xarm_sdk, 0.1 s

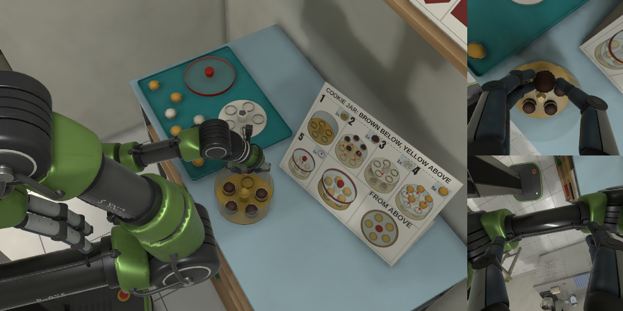R 276 -198 1496, 0 0 -100, 100 0 0, 126, tips 0 -75 146, 12 74 147, -12 74 147. L 636 210 912, 10 27 -96, 94 -35 0, 30, tips 0 24 145, 12 -23 146, -12 -23 147. Base. Camera 501 -460 2037, 8 54 -84, 99 -17 -2
right.set_servo_cartesian([275.7, -197.6, 1496.1, -179.8, 0.0, 90.0])
right.set_gripper_position(850)
right.move_thumb(0.0, -74.8, 145.6)
right.move_index(11.5, 73.6, 146.7)
right.move_middle(-11.5, 73.6, 146.7)
left.set_servo_cartesian([636.0, 210.3, 912.4, -179.9, -16.8, 69.5])
left.set_gripper_position(205)
left.move_thumb(0.0, 24.5, 145.3)
left.move_index(11.5, -23.5, 146.3)
left.move_middle(-11.5, -22.7, 146.6)
base.move(0.0, 0.0, 0.0)

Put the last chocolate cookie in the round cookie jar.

right.set_servo_cartesian([276.0, -197.4, 1496.1, -179.8, 0.1, 90.0])
left.set_servo_cartesian([636.3, 211.5, 872.6, -180.0, -16.8, 69.5])
left.set_gripper_position(101)
left.move_thumb(0.0, 20.6, 144.2)
left.move_index(11.5, -19.7, 145.8)
left.move_middle(-11.5, -19.8, 145.6)
